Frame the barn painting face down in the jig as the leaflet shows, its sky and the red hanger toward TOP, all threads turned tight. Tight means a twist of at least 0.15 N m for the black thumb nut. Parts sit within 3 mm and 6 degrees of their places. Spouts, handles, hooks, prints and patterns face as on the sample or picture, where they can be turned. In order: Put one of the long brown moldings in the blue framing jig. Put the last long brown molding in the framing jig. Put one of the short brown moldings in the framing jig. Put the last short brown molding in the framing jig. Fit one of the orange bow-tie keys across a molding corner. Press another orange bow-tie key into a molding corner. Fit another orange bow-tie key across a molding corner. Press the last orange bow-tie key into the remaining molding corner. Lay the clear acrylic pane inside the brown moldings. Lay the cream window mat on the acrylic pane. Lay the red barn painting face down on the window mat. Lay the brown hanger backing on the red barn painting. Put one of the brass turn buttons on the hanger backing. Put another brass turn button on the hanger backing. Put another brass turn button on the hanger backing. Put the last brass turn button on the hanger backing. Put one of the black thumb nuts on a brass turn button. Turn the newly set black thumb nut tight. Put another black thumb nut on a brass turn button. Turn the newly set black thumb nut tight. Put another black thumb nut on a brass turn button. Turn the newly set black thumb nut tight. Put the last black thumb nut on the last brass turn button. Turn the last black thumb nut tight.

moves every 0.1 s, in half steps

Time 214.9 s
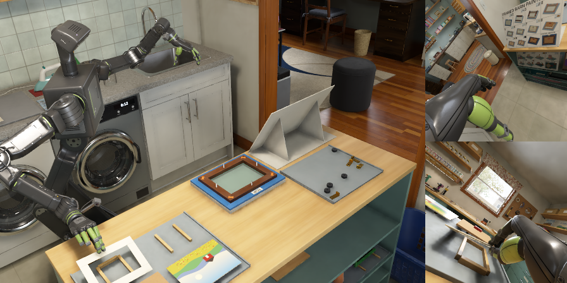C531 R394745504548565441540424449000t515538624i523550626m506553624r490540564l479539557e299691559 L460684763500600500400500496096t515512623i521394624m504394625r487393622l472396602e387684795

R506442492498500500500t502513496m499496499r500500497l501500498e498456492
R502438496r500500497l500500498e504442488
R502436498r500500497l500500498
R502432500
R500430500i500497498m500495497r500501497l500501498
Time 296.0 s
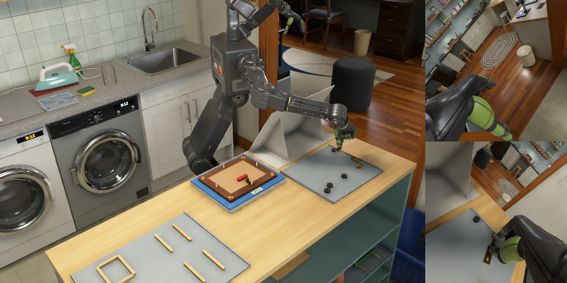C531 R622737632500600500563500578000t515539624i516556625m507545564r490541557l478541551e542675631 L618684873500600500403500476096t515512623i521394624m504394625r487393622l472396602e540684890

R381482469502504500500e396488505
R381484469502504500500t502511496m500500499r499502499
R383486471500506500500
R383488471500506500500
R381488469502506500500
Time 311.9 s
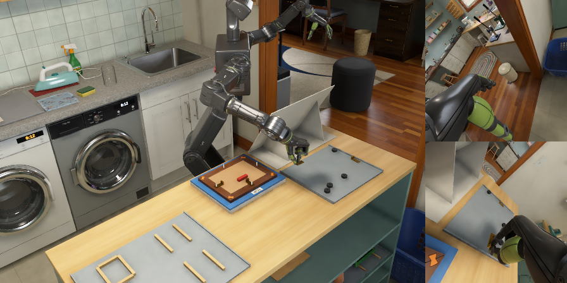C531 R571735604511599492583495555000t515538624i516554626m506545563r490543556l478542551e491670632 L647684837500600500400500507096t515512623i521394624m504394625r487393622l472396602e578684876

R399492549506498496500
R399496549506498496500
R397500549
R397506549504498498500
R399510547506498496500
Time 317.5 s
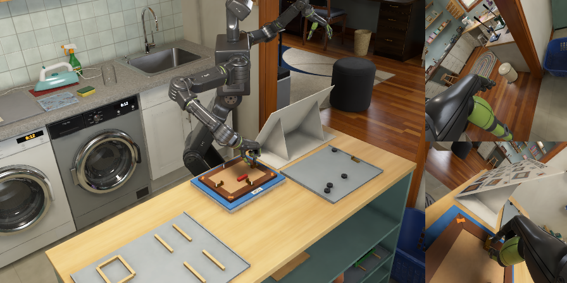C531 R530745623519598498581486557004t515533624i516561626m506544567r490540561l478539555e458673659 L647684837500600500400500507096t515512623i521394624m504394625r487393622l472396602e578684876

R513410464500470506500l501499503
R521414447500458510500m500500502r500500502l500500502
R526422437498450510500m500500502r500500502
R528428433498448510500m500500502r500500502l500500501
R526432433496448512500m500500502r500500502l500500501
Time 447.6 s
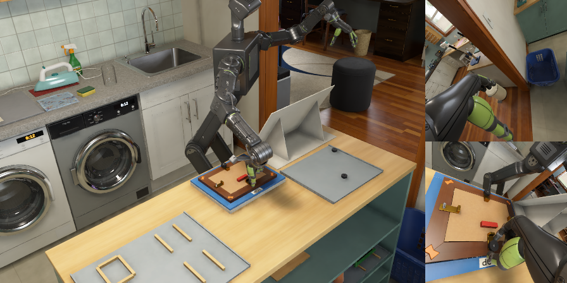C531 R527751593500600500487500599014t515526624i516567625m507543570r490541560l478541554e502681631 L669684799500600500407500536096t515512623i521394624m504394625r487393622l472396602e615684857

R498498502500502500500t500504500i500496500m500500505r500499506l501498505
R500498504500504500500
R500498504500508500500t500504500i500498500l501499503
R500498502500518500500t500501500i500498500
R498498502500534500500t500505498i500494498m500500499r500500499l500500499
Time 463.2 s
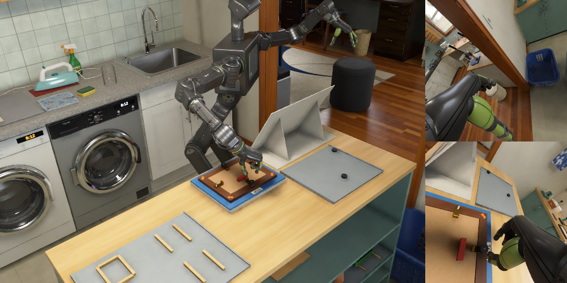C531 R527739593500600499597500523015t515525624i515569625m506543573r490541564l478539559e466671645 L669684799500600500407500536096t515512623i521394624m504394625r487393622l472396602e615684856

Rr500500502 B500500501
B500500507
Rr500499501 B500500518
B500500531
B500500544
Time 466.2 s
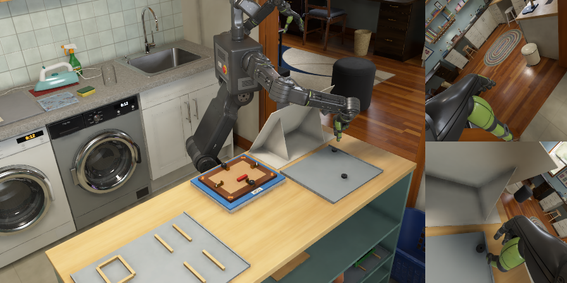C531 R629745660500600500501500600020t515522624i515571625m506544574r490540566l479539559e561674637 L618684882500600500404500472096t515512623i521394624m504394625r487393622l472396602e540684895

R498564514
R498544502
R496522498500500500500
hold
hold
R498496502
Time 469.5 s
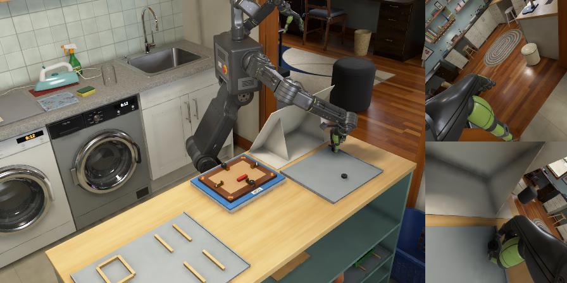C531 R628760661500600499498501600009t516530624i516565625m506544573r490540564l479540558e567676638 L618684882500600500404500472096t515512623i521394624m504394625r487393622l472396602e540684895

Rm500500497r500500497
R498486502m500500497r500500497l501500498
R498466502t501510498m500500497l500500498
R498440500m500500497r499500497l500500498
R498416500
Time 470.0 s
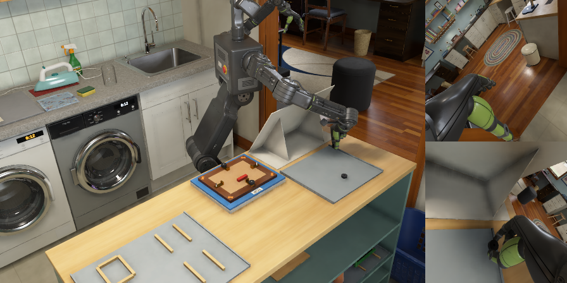C531 R628754661501600499498501600008t516531624i515565625m506544568r490540560l479540554e565675638 L618684882500600500404500472096t515512623i521394624m504394625r487393622l472396602e540684895

R498416502m500500497r500501497l500501498
R496436502
R498460500m500500497r500501498l500501498
R498482500
hold
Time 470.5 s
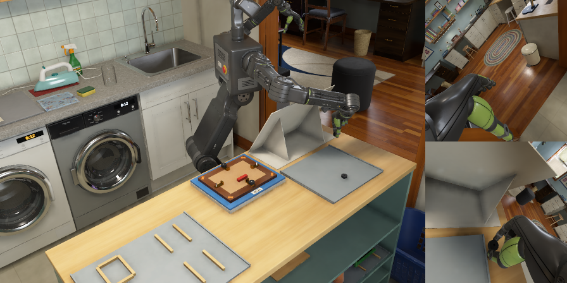C531 R628740661501600499498501600008t516531624i515565625m506544564r490541557l479541552e560673637 L618684882500600500404500472096t515512623i521394624m504394625r487393622l472396602e540684895

Rt500510497m500501499r500502499l500501499
hold
B497499498
B488494491
B476488481
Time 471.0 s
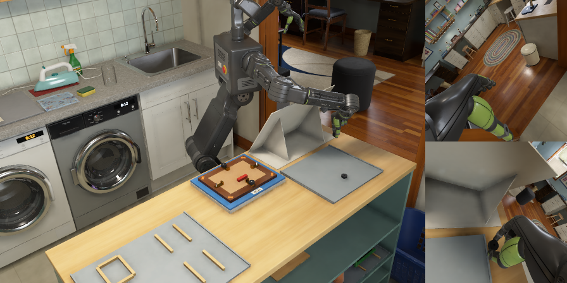C531 R626740659500600499499501600009t515531624i515565625m506545563r490543556l478542551e558673635 L619685880499600499404499472096t515512623i521394624m504394625r487393622l472396602e540684893

B463483471
B453479464
B446476459
R498498498502500500500 B444474457
B446475457
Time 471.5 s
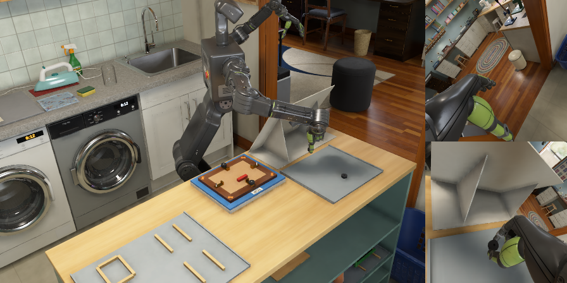C531 R589740627500600500513500599009t515531624i515565625m506545563r490543556l478542551e518673614 L610683847500600500401500486096t515512623i521394624m504394625r487393622l472396602e535684872

B450477461
B458481467
B468486474
B480491483
hold
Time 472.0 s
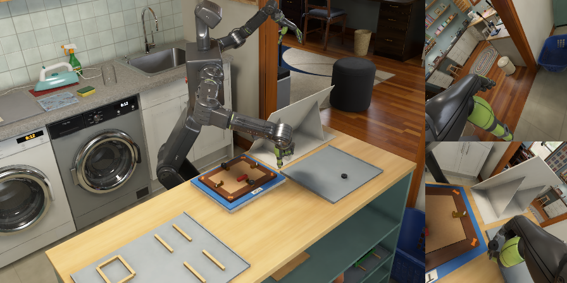C531 R557740607501600500524500597009t515531624i515565625m506545563r490543556l478542551e485673601 L602683823500600500400500497096t515512623i521394624m504394625r487393622l472396602e530685855

hold
hold
hold
hold
hold
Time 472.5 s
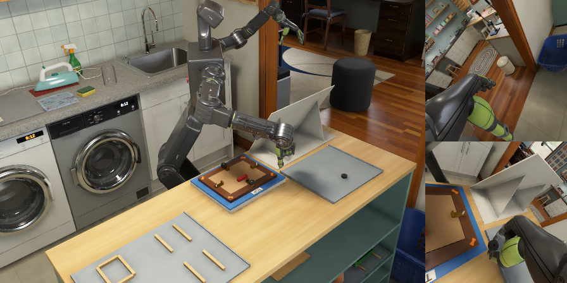C531 R557740607500600500524500597009t515531624i515565625m506545563r490543556l478542551e485673601 L604684823499600500400499497096t515512623i521394624m504394625r487393622l472396602e531684855

hold
R498498502
hold
hold
R494498504500490500500
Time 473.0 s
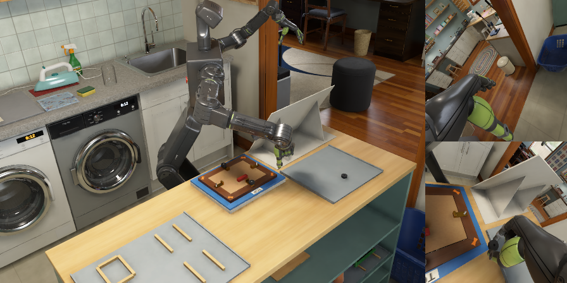C531 R557740607500600500524500597009t515531624i515565625m506545563r490543556l478542551e485673601 L603684823500600500400500497096t515512623i521394624m504394625r487393622l472396602e531684855

R488498508500478500500
R482498512500462500500
R478500515500452500500
R476502517500446500500
R476502519500444500500
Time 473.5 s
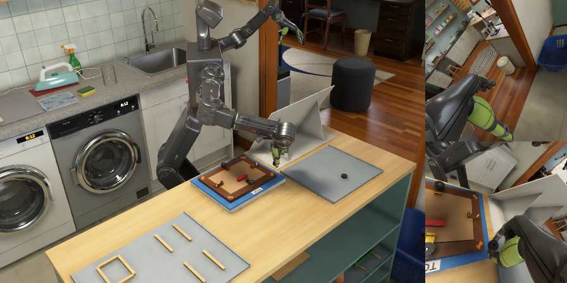C531 R553740609500600500494500600009t515531624i515565625m506545563r490543556l478542551e489674600 L603684823500600500400500497096t515512623i521394624m504394625r487393622l472396602e531684855

R476500519500444500500
R475500521500444502500
R473502523500444502500
R471504529500444500500
R467506535500446500500
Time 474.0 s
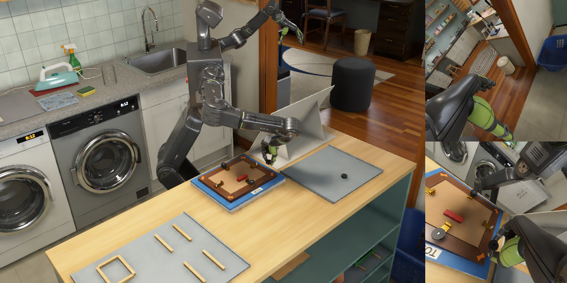C531 R546742615500600500440500580009t515531624i515565625m506545563r490543556l478542551e492675600 L603684823500600500400500497096t515512623i521394624m504394625r487393622l472396602e531684855

R465508539500446500500
R461510545500446500500
R461510549500450502500
R467508541500462502500
R477506531500474500500
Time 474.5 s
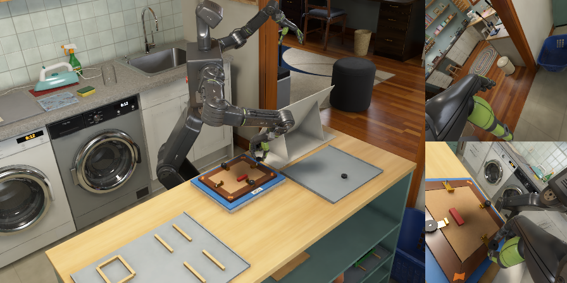C531 R536744626500600500411500545009t515531624i515565625m506545563r490543556l478542551e493675600 L603684823500600500400500497096t515512623i521394624m504394625r487393622l472396602e531684855

R488502516500488500500
Rt499509497i502490498r499501500
R498498500
hold
hold
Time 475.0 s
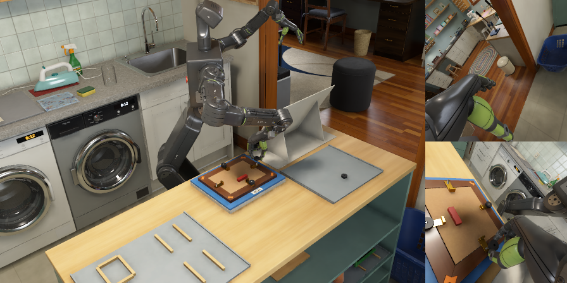C531 R535745628500600500408500540009t514531624i516565625m506545563r490543556l478542551e493675600 L603684823500600500400500497096t515512623i521394624m504394625r487393622l472396602e531684855

hold
hold
R498498500
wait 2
R498500500t502509498
R498506498
R500508498
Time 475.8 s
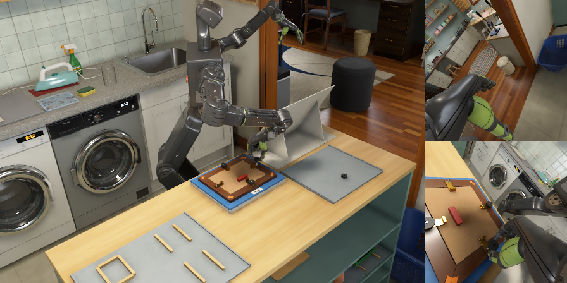C531 R535746628500600500409500540009t515531624i516565625m506545563r490543556l478542551e493675600 L603684823500600500400500497096t515512623i521394624m504394625r487393622l472396602e531684855

R500506498
R498504500
R496504502
R496502504
hold
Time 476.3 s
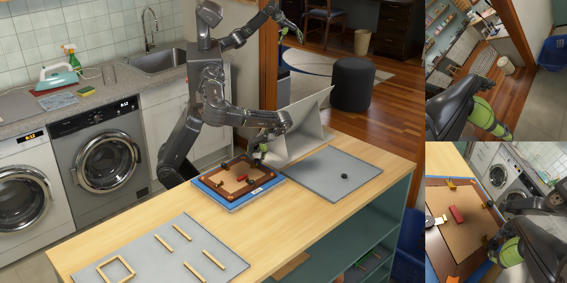C531 R535747628500600500408500540009t515531624i516565625m506545563r490543556l478542551e494675600 L603684823500600500400500497096t515512623i521394624m504394625r487393622l472396602e531684855

R498502504
R498502502
R498502500
R498504498
R500504500
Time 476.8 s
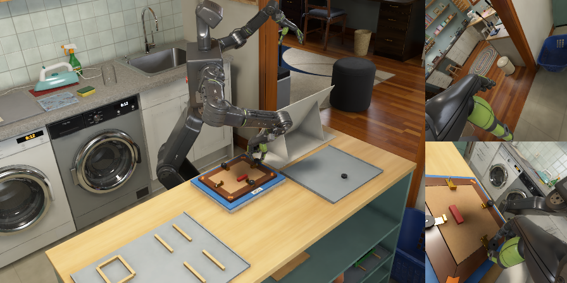C531 R535748628500600500408500540009t516531624i516564625m506545563r490543556l478542551e494676600 L603684823500600500400500497096t515512623i521394624m504394625r487393622l472396602e531684855

R498498500
R500498502
hold
hold
R498500500
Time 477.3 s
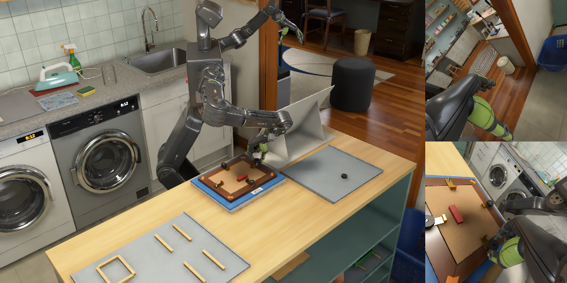C531 R535747628500600500408500540009t516531624i516564625m506545563r490543556l478542551e494676600 L603684823500600500400500497096t515512623i521394624m504394625r487393622l472396602e531684855

hold
hold
R500498500
R500496500
hold
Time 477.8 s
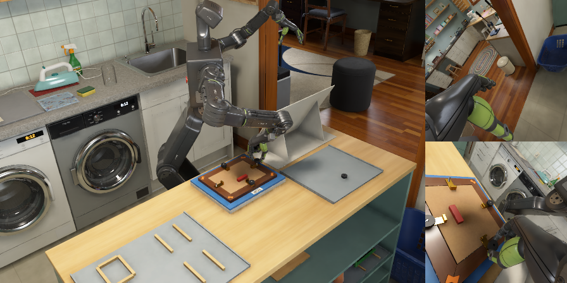C531 R535747628500600500408500540009t516531624i516564625m506545563r490543556l478542551e494676600 L603684823500600500400500497096t515512623i521394624m504394625r487393622l472396602e531684855

R500498500
R498500502
hold
R498502504
hold
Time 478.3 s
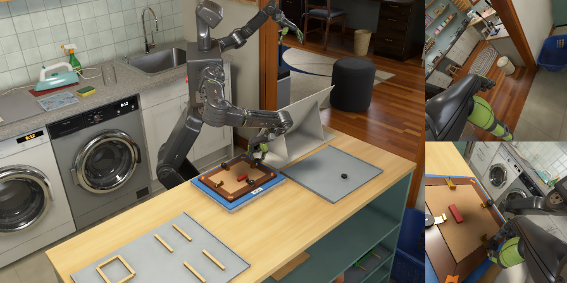C531 R536747628500600500409500540009t516531624i516564625m506545563r490543556l478542551e494676600 L603684823500600500400500497096t515512623i521394624m504394625r487393622l472396602e531684855

R498502502
R496504500
R498504498
R498498500
R500498502
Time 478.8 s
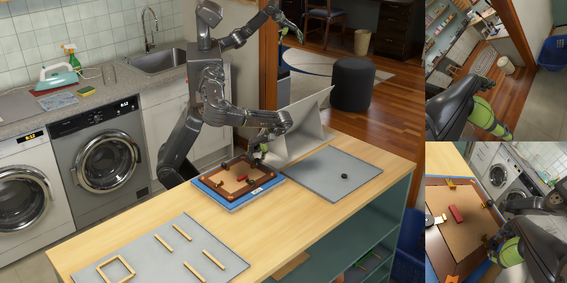C531 R536747628500600500408500540009t516531624i516564625m506545563r490543556l478542551e494676600 L603684823500600500400500497096t515512623i521394624m504394625r487393622l472396602e531684855

R500500500
hold
hold
hold
R500498500
R500496500
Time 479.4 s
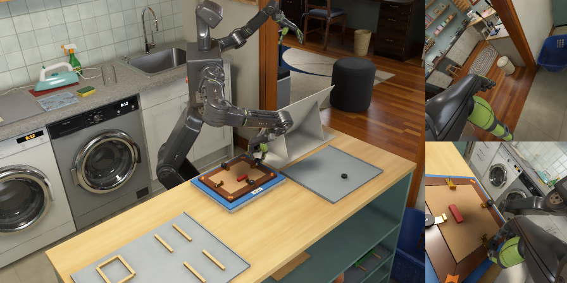C531 R536747628500600500408500540009t516531624i516564625m506545563r490543556l478542551e494676600 L603684823500600500400500497096t515512623i521394624m504394625r487393622l472396602e531684855

hold
R496498502
hold
hold
hold
R498496500
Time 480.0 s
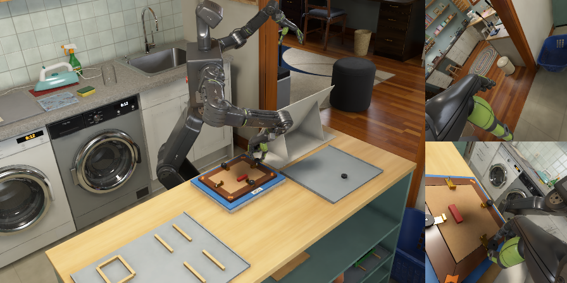C531 R536747628500600500408500540009t516531624i516564625m506545563r490543556l478542551e494676600 L603684823500600500400500497096t515512623i521394624m504394625r487393622l472396602e531684855

R496494502
R496496502
R496498502
hold
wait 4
R498500500
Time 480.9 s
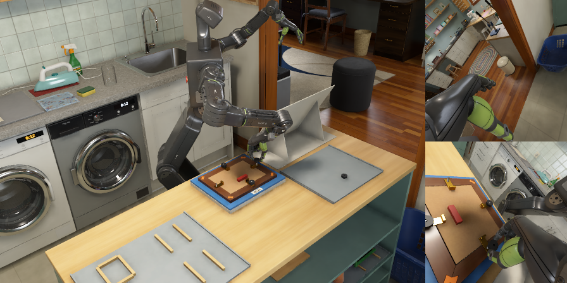C531 R535747628500600500408500540009t516531624i516564625m506545563r490543556l478542551e494675600 L603684823500600500400500497096t515512623i521394624m504394625r487393622l472396602e531684855

hold
R498502502
hold
R498500502
R498500500
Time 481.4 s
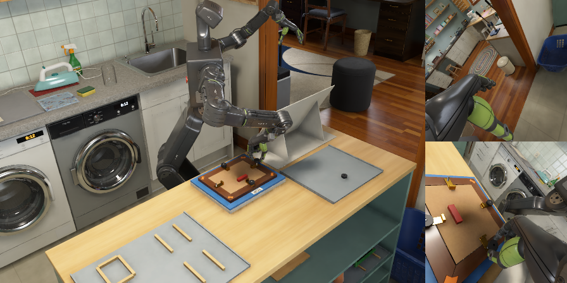C531 R535748628500600500408500540009t516531624i516564625m506545563r490543556l478542551e494676600 L603684823500600500400500497096t515512623i521394624m504394625r487393622l472396602e531684855

R498502500
R498502500
R498502502
R498502502
R498504500
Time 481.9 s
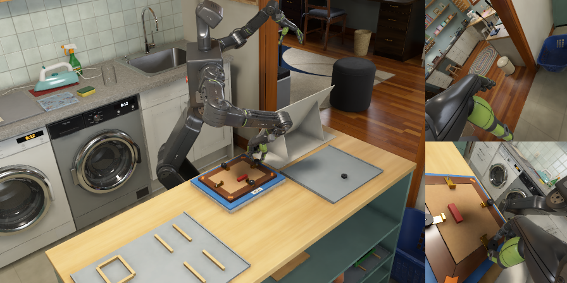C531 R535749628500600500408500540009t516531624i516564625m506545563r490543556l478542551e494676600 L603684823500600500400500497096t515512623i521394624m504394625r487393622l472396602e531684855

R498506500
R498506500
R498506500
R498504500
hold
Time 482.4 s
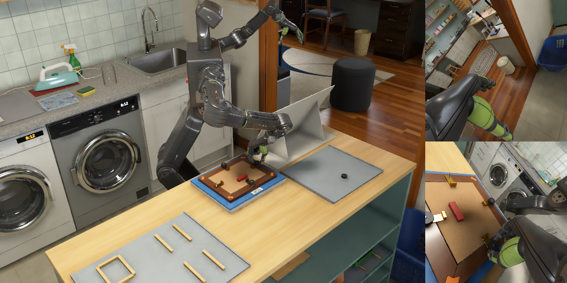C531 R535750628500600500408500540009t516531624i516564625m506545563r490543556l478542551e495676600 L603684823500600500400500497096t515512623i521394624m504394625r487393622l472396602e531684855

hold
R498500500500516500500t502514496i502487496
R498500500500534500500t502515495i502486495
R498500500500560500500t502517495i502484495
R498500500500582498500
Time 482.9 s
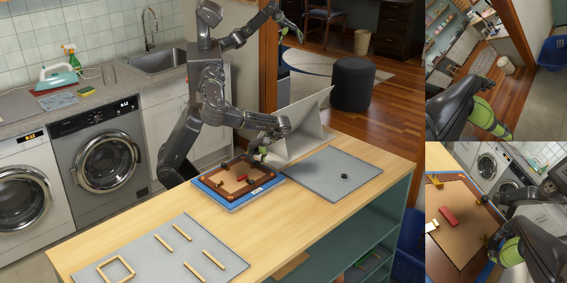C531 R535751628500600500421500562008t516531624i516564625m506545563r490543556l478542551e491674600 L603684823500600500400500497096t515512623i521394624m504394625r487393622l472396602e531684855

R498500500500592498500
R496500500500594498500
R496500500500592498500e434472510
R498500500500592500500
R498500500502594500500
